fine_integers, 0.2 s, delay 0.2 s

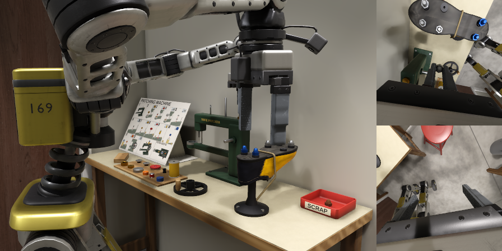R 302 -354 327, 0 0 -100, 0 -100 0, 110. L 501 195 286, 0 0 -100, -89 -46 0, 17. Base. Camera 69 -850 426, 22 96 -17, 97 -23 -1
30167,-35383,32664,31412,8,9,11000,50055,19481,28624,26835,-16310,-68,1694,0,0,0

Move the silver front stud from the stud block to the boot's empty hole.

30202,-35392,32711,31416,7,9,11000,56320,10730,28305,27074,-15962,-33,1,5,-3,-3
